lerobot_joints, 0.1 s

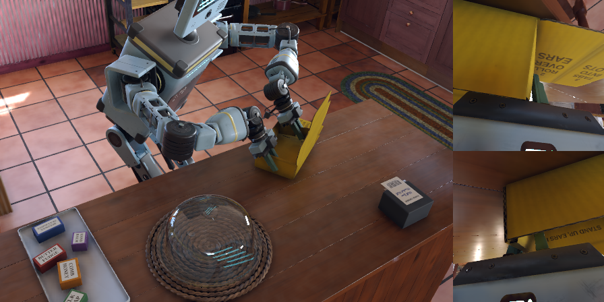R joints 120 38 -101 114 51 -73 87, 564 -138 31, 58 3 -81, 1 100 5, 21. L joints 122 28 -106 109 47 -71 90, 581 89 25, 64 -3 -77, 5 100 0, 14. Torso joints 394. Base. Camera 937 -1363 1104, -33 71 -63, 89 45 5
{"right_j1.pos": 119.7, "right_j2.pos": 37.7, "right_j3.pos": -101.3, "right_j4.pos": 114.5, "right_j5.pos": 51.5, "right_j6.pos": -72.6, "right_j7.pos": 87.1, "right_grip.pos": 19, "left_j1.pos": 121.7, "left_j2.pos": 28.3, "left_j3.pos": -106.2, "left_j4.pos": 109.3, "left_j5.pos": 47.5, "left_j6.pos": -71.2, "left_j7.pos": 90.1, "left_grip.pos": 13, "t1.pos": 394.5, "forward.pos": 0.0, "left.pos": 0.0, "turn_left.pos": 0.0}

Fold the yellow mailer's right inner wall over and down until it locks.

{"right_j1.pos": 118.5, "right_j2.pos": 39.6, "right_j3.pos": -99.8, "right_j4.pos": 114.3, "right_j5.pos": 52.4, "right_j6.pos": -69.3, "right_j7.pos": 87.1, "right_grip.pos": 0, "left_j1.pos": 121.5, "left_j2.pos": 28.4, "left_j3.pos": -106.4, "left_j4.pos": 109.3, "left_j5.pos": 46.8, "left_j6.pos": -71.1, "left_j7.pos": 90.3, "left_grip.pos": 13, "t1.pos": 394.1, "forward.pos": 0.0, "left.pos": 0.0, "turn_left.pos": 0.0}
